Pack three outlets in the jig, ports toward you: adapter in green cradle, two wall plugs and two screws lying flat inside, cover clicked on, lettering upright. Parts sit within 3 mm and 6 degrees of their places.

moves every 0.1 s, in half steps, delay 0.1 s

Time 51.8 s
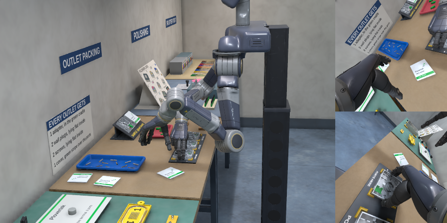C516 R509679711500600500479500402084t515497625i524596625m506597625r490543556l478542551e541628809 L484644647500600500576500435096t515512623i521394624m504394625r487393622l472396602e555642645

Rt500493499i500507499m500508500r500499502l500499501
Rt500492499i500507499m500508500r500497503l501497503
Rr500499505l500498505
Rr500499503l500499503
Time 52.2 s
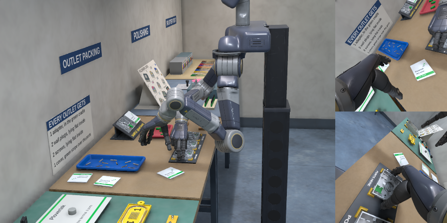C516 R509679711500600500479500402096t515489623i524606624m506606626r490541559l479539554e541628809 L484644647500600500576500435096t515512623i521394624m504394625r487393622l472396602e555642645

Rr500500502l500500502
R502486500r500500502l501500502
R502462500r500500502
R502450502r500500502
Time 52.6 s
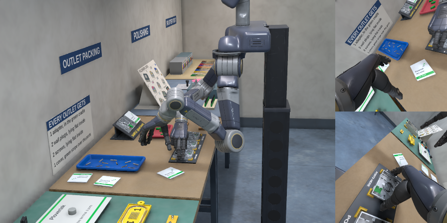C516 R509677711500600500479500402096t515488623i524606624m506606626r490541562l479539556e541627809 L484644647500600500576500435096t515512623i521394624m504394625r487393622l472396602e555642645

R502450502r500500502l500500502
R502464502r500500502
R502484500r500500502l500500502
R502496502
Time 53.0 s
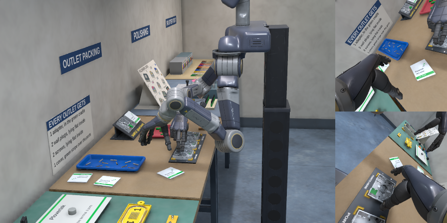C516 R510668711500600500479500402096t515488623i524606624m506606626r490541564l479539559e538625809 L484644647500600500576500435096t515512623i521394624m504394625r487393622l472396602e555642645

Rr500499501
hold
Rm500499500
Ri497500500m499483499
Ri494500500m498456487
Ri493500499m499444463
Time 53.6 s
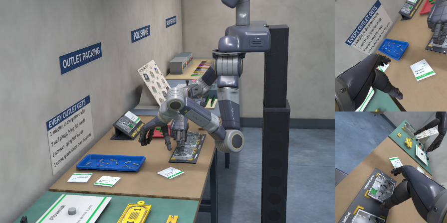C516 R510668711500600500479500402096t515488623i523606624m506601626r490540566l479539559e538625809 L484644647500600500576500435096t515512623i521394624m504394625r487393622l472396602e555642645

Ri494500499m501461455
Rm501483469
Ri499501500
Rm500498493
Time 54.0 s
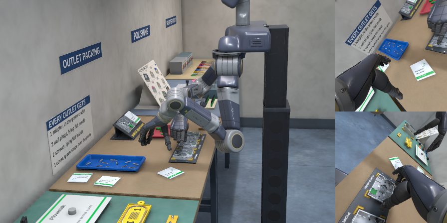C516 R510668711500600500479500402072t515488623i515605623m506545581r490540566l479539559e538625809 L484644647500600500576500435096t515512623i521394624m504394625r487393622l472396602e555642645

hold
hold
R492500532500506500500t500513501i500492502e513492524
R482502567500510500500t501516501i500488502e532488549
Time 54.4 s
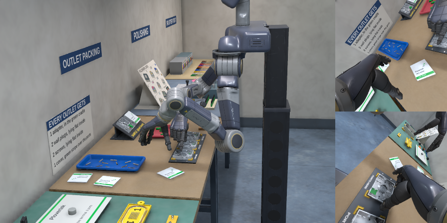C516 R510668711500600500479500402072t515488623i515606624m506543574r490540566l479539559e538625809 L484644647500600500576500435096t515512623i521394624m504394625r487393622l472396602e555642645

R476502596500512500500t500514498i500488501e551484564
R471504614500514500500t500510492i500488494e562478568
R468504618500516500500t501511485i500489489e563474563
R468504618500516500500t501509485i501488483
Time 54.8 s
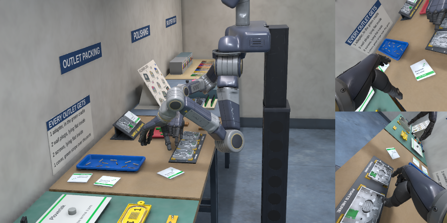C516 R504669730500600500470500405045t515507622i515590624m506543574r490540566l479539559e549622822 L484644647500600500576500435096t515512623i521394624m504394625r487393622l472396602e555642645

R466504619500516500500t501511490i501490488
R466504619502516500500t500510496i501490494
R468504618502516500500t501511499i501490499
R468504618500516500500t500504500i500499499
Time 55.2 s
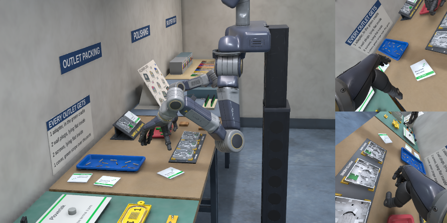C516 R496670756500600500458500409024t517520607i516575608m506543574r490540566l479539559e562616832 L484644647500600500576500435096t515512623i521394624m504394625r487393622l472396602e555642645

R466502619500516500500t500501499i500498499m500500499r500500499l500500499e532482518
R468504618502516500500t500500499i500495500m500501500r500500501l501500500e521482516
R467504616502516500500t500501500i500495501r500500501e514486511
R470502610500514500500t501503500i501496500m500500501l500500501e507490507
